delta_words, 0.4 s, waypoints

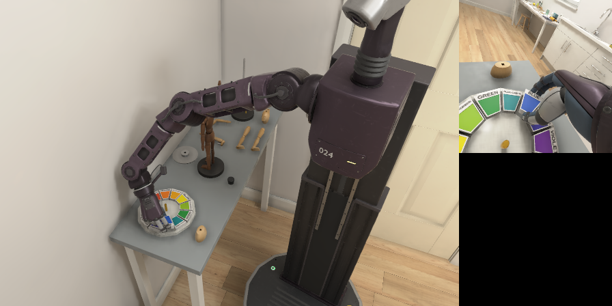R -204 997 723, 27 96 7, 28 -1 -96, 37, tips 13 12 104, 20 62 105, 5 61 106, -8 36 48, -18 35 43. Base. Camera 1042, 0 69 72, 100 0 0

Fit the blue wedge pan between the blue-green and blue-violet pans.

R away 2 tipaway 0 close 14t501520496i499490498m499489497r500499501l501499501 B500500500
